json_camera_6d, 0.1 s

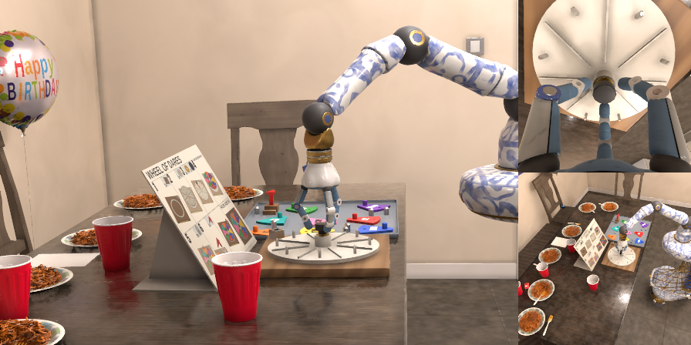R 150 121 1977, 5 98 17, 97 -1 -23, 46, tips 0 -31 147, 27 16 147, -27 15 146. Base. Camera 1292, -5 -99 -16
{"arm": {"position": [0.150, 0.121, 1.977], "rotation": [0.227, -0.173, 0.958, 0.972, -0.014, -0.233], "gripper": 0.046, "thumb": [0.000, -0.031, 0.147], "index": [0.027, 0.016, 0.147], "middle": [-0.027, 0.015, 0.146]}, "base": [0.000, 0.000, 0.000]}

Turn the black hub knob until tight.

{"arm": {"position": [0.150, 0.121, 1.977], "rotation": [0.233, -0.173, 0.957, 0.971, -0.013, -0.239], "gripper": 0.042, "thumb": [0.000, -0.027, 0.147], "index": [0.025, 0.014, 0.147], "middle": [-0.025, 0.014, 0.146]}, "base": [0.000, 0.000, 0.000]}
